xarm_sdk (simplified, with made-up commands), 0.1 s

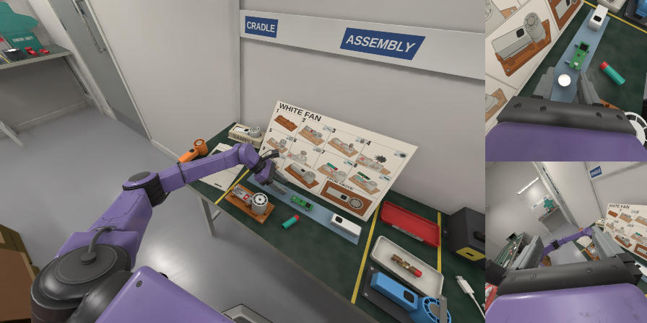R 291 -189 1429, 47 88 -7, 81 -47 -36, 94. L 584 81 960, 12 -78 -61, -99 -15 0, 45. Base. Camera 122 35 1544, 63 30 -72, 44 -90 0
right.set_servo_cartesian([290.8, -189.3, 1429.1, -101.1, -68.7, -18.1])
right.set_gripper_position(850)
left.set_servo_cartesian([584.5, 80.8, 960.3, -179.6, -52.2, -81.7])
left.set_gripper_position(405)
base.move(0.0, 0.0, 0.0)

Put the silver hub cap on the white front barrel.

right.set_servo_cartesian([291.0, -189.6, 1429.0, -101.1, -68.7, -18.1])
left.set_servo_cartesian([585.8, 73.5, 946.2, -179.5, -52.1, -81.8])
